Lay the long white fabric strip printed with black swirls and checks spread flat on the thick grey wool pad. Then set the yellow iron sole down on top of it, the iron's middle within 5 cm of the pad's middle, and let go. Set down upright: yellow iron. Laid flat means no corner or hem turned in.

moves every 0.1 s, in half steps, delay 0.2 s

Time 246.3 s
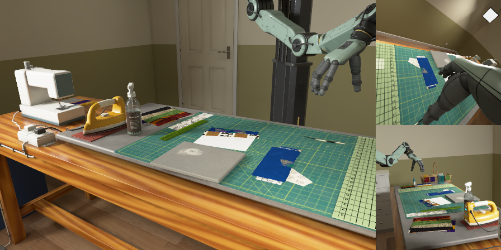C519 R626556494500600500401500483115t519487648i527625649m505626650r484626645e630525581

hold
R500504500
R500516500e500516500
R498532501e500534500
R498544501e500544500
R500552500e500546503
R500548500e501542502
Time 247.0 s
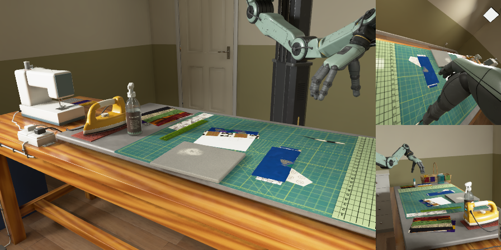C519 R626563494500600500401500483115t519487648i527625649m505626650r484626645e629532581

R500538500e500538500
R500532500e502538499
R501538502e500540500
R500538500e500540500
R500538500e500540500
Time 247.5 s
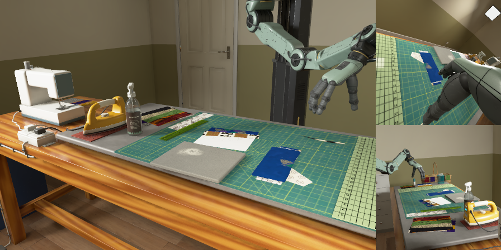C519 R626575494500600500401500483115t519487648i527625649m505626650r484626645e629543581

R498528501e500536497
R498514501e502522499
R500502500
hold
hold
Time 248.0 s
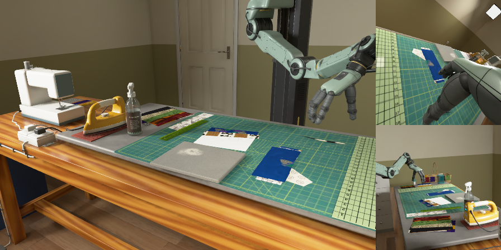C519 R626581494500600500401500484115t519487648i527625649m505626650r484626645e630550581

hold
R492502506493498498500t500501500i500499500m500499500r500499500
R484502513486498498500t500504501i500496501m500496500r500496500
R477500519480498498500t500504501i500495501m500495500r500495500
R475500523476496499500t500504501m500495500r500495500
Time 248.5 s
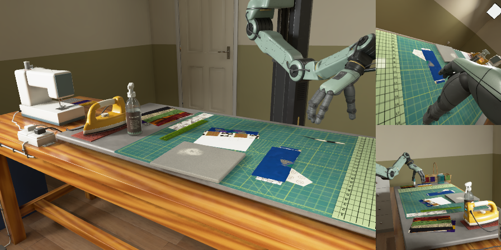C519 R625581495501600495402500483115t519489648i527623650m505624650r484625645e628556584

R473502524473496499500t500507501i500497500m500500501
R466502528474496500500t500502500i500499500m500499500r500499500
R451502535476496502500t500501500r500498500
R439502542480494504500t500509502i500495501m500495500r500496500
R425500550492492506500t500501500i500499500m500499500r500498500
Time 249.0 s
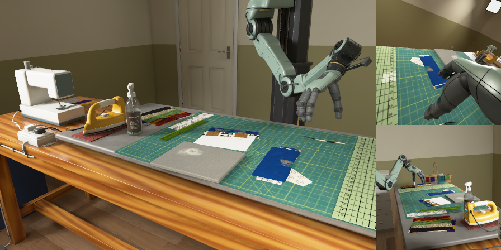C519 R615581502503596471402496479106t520494649i527619650m505620650r484620645e622577597

R417500554502490509500t500503500i500497500m500497500r500496500
R413502555505490509500i500498499m500496499r500496500
R413502555505490509500t500501499r500495500
R413500555508490509500t500502499i500497499m500495500r500496500
R412500556508490509500t500502499i500495500m500494500r500495500
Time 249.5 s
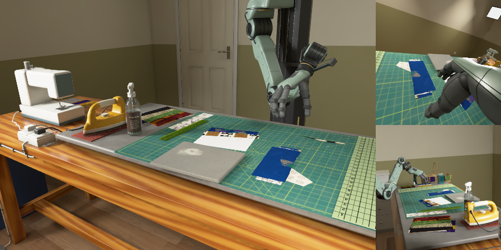C519 R592581516499595469405489469096t520499649i527614650m505615649r484613645e610590609

R413500555509490508500t500504500i500495500r500497500
R415500553509490508500t500510501i500493501r500496500
R413500555509490508500t500502500i500499500r500499500
R413500555509490508500t500503500i500497500m500497501r500497500
R412498553509488505500t500501500i500499500m500499501r500497500
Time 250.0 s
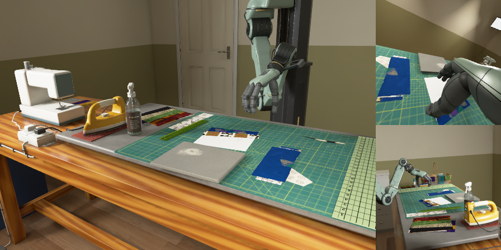C519 R568581532495597476410485458082t520506649i527606650m505609649r484608645e598597617

R412500553509488505500t500511500i500494500m500496500r500494500
R413500555507490505500t500501500i500498500m500498500r500499500
R413500555507490505500t500502500i500497500m500495500r500497500
R413498555508490504500t500506500i500495500m500497500r500499500
R413500555508490504500t500499500i501500500m500499500r500499500
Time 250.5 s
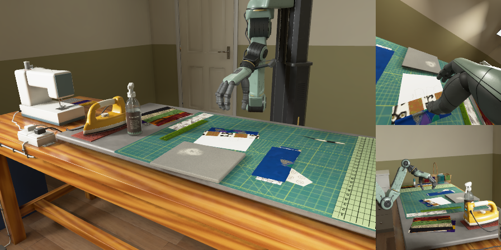C519 R543581547493598483417484447075t520510649i527603650m505605650r484604645e585599625

R413500555508488504500t500499500i501500500m500499500r500499500
R413500555507488502500i500502500m500499500
R413498555507490502500
R412500556507490502500
R410500554507488499500
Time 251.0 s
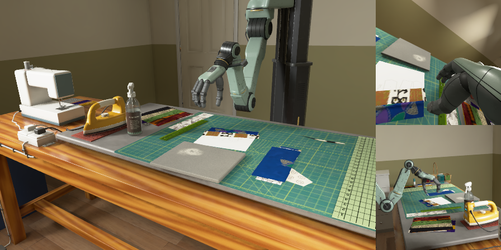C519 R518581562492599489424487437073t520510649i527602650m505602650r484602645e571599631

R412506553509488498500
R415520551509488495500
R426536545511488491500
R444550535509490492500
R464552522506492495500
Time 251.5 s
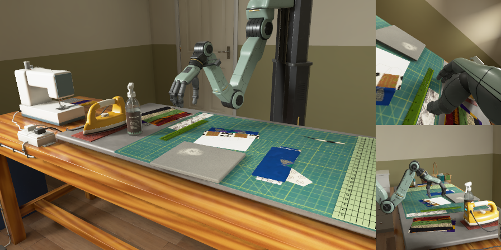C519 R495585577498600497432496427073t520510649i527602650m505602650r484602645e557596637

R482540512503494497500
R491524505
hold
hold
hold
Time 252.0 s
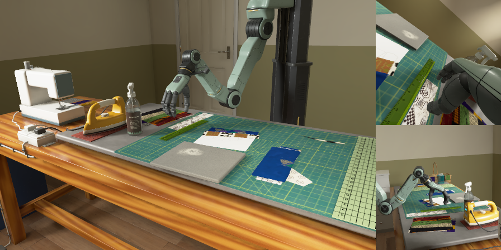C519 R489594580501600500435500424073t520510649i527602650m505602650r484602645e556597641

hold
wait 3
R501510502
R501522502
R501536502
R503546500
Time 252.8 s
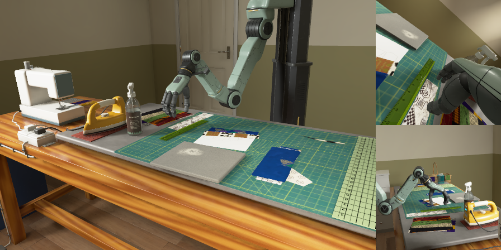C519 R489597580500600500435500424073t520510649i527602650m505602650r484602645e558598642

R503546500
R501536502
R501528502
R500520500
R500512500
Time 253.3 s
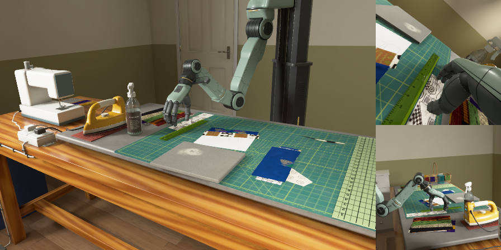C519 R490607581500600500435500424073t520510649i527602650m505602650r484602645e563601645

Rt500501500
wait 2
Rt500503500i500497500m500497500r500497500
R500510500t500507500i500493500m500493500r500493500
Rt500510500i500490500m500490500r500490500
Rt500512500i500488500m500488500r500489500
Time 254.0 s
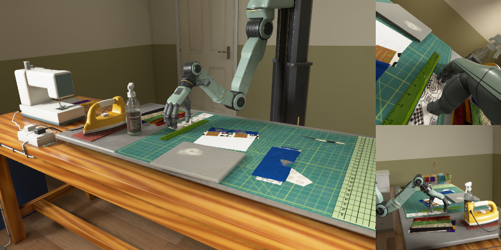C519 R490608581500600500435500424072t520510649i527601650m505601650r484601645e563601646

Rt500511500i500488500m500488500r500489500
Rt500511500i500488500m500489500r500489500
Rt500511500i500494500m500495500r500495500
Rt500511500i500494500m500496500r500496500
Rt500508500i500498500m499500500
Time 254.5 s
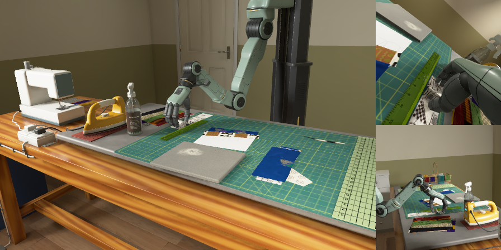C519 R490608581500600500435500424047t519519649i527586650m505583650r484584645e563601645

Rt501513497i500491498m500495499r500495500
Rt503527494i500483496m500490498r500492500
R499506498t503528493i500483496
R500500500t502515497i500491498r500494500
Rt500501500i500497500m500496500r500494500
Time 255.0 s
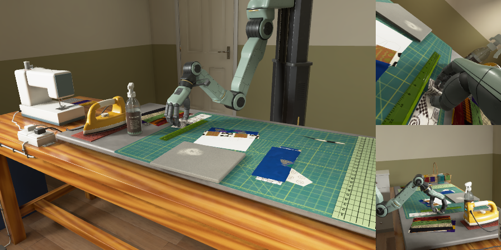C519 R490608581501600500435501424016t520538646i527572648m505575648r484577645e563601645

Rt499495502i500500501r500494500
Rt499495502m500498501
Ri500500501m500498501r500496500
Rr500497500
Rt499495503i500504502m500500501
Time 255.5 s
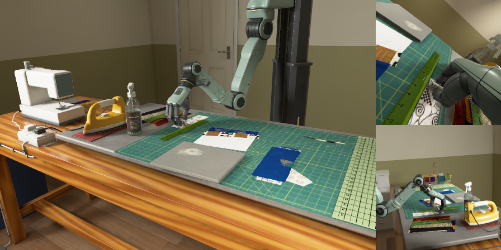C519 R490608581500600500435500424006t521543646i527566647m505570648r484568645e564602646

Rt499498503i500501502m500497501r500495500
Rt499500502i500500502r500495500
Rt500504500i500497500m500495500r500495500
Rt500506500i500495500m500495500r500495500
R500500500i500494500m500495500
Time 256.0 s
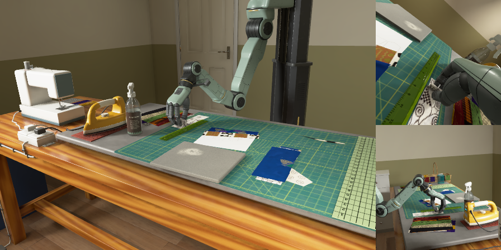C519 R490608581500600500435500424007t520541649i527568650m505566650r484562646e563601646

Rt500505500m500495500
Rt500505500i500494499m500495500
Rt500506500
Rt500507500
Rt500507498i500495498
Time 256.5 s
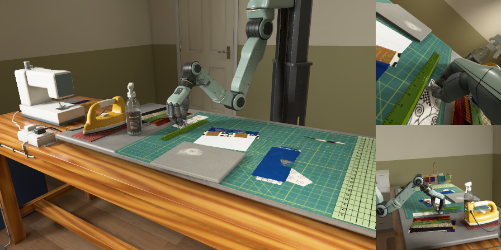C519 R490608581500600500435500424000t520546649i527563651m505560651r484558646e563601645

R500496500t500511496i499491497m500496498
R500488500
R500472500
R500452500
R500442500
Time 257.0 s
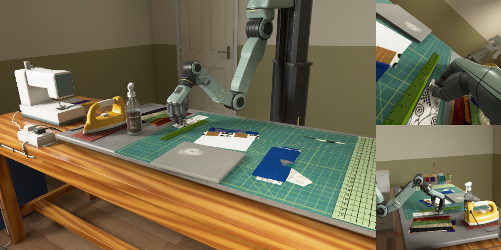C519 R490606581500600500435500424000t519546650i527562651m505559651r484558646e562601645

R500442500t501511497
R500452500
R500468500
R500484500
hold
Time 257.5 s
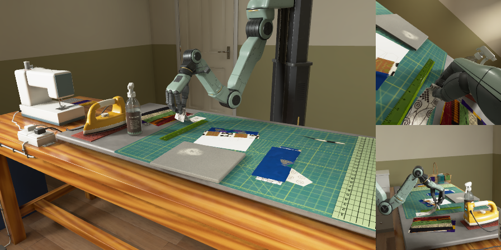C519 R490592581500600500435500424000t519546650i527562651m505559650r484558646e555596640

hold
hold
R500490497498496501500
R499476493495492504500
R500454487493484508500
